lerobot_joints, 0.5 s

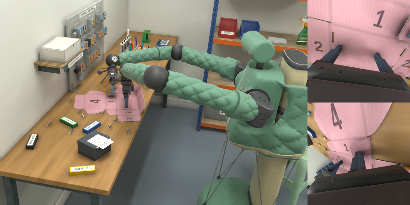R joints 89 40 -88 80 -58 75 -158, 895 -151 28, -14 57 -81, 20 -78 -59, 0. L joints 111 16 -116 92 111 -70 81, 792 -69 15, 0 0 -100, 24 -97 0, 100. Torso joints 457. Base. Camera 459 1755 990, 8 -88 -46, -99 -12 6
{"right_j1.pos": 88.9, "right_j2.pos": 39.8, "right_j3.pos": -88.5, "right_j4.pos": 79.8, "right_j5.pos": -58.1, "right_j6.pos": 75.4, "right_j7.pos": -158.5, "right_grip.pos": 0, "left_j1.pos": 111.4, "left_j2.pos": 15.9, "left_j3.pos": -116.4, "left_j4.pos": 91.9, "left_j5.pos": 110.9, "left_j6.pos": -70.2, "left_j7.pos": 81.4, "left_grip.pos": 91, "t1.pos": 457.4, "forward.pos": 0.0, "left.pos": 0.0, "turn_left.pos": 0.0}

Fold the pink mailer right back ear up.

{"right_j1.pos": 88.6, "right_j2.pos": 40.5, "right_j3.pos": -87.9, "right_j4.pos": 80.9, "right_j5.pos": -59.3, "right_j6.pos": 74.0, "right_j7.pos": -158.4, "right_grip.pos": 0, "left_j1.pos": 110.8, "left_j2.pos": 15.7, "left_j3.pos": -116.7, "left_j4.pos": 91.8, "left_j5.pos": 110.4, "left_j6.pos": -69.7, "left_j7.pos": 81.4, "left_grip.pos": 91, "t1.pos": 457.3, "forward.pos": 0.0, "left.pos": 0.0, "turn_left.pos": 0.0}
